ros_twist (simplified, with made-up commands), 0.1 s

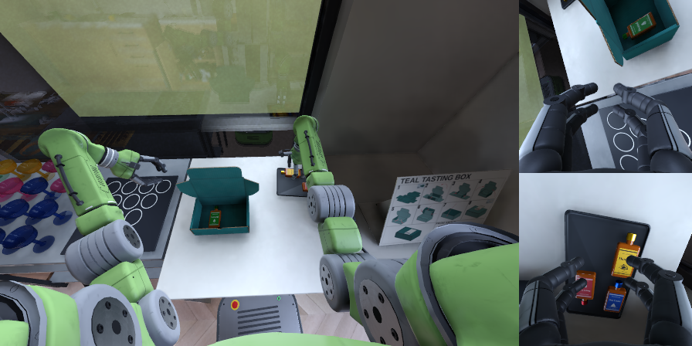R 606 -240 845, -1 0 -100, 100 0 -1, 60, tips 19 -38 146, 18 38 147, -18 38 147, -18 -38 146. L 555 326 971, 22 -48 -85, -81 39 -43, 22, tips 19 19 147, 18 -19 147, -18 -19 147, -18 19 146. Base. Head -7 52. Camera 109 -8 1492, 61 -7 -79, -12 -99 0

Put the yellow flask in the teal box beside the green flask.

right_twist: {linear: {x: 0.144, y: -0.039, z: -0.141}, angular: {x: 0.02, y: 0.00, z: -0.50}}
right_gripper: {position: 0.061}
right_thumb: {thumb_x: 0.000, thumb_y: 0.000, thumb_z: 0.000}
right_index: {index_x: 0.000, index_y: 0.000, index_z: 0.000}
right_middle: {middle_x: 0.000, middle_y: 0.000, middle_z: 0.000}
right_ring: {ring_x: 0.000, ring_y: 0.000, ring_z: 0.000}
left_twist: {linear: {x: 0.000, y: 0.000, z: 0.000}, angular: {x: 0.00, y: 0.00, z: 0.00}}
left_gripper: {position: 0.022}
left_thumb: {thumb_x: 0.000, thumb_y: 0.000, thumb_z: 0.000}
left_index: {index_x: 0.000, index_y: 0.000, index_z: 0.000}
left_middle: {middle_x: 0.000, middle_y: 0.000, middle_z: 0.000}
left_ring: {ring_x: 0.000, ring_y: 0.000, ring_z: 0.000}
cmd_vel: {linear: {x: 0.000, y: 0.000}, angular: {z: 0.00}}
head: {pan: 0.00, tilt: 0.00}
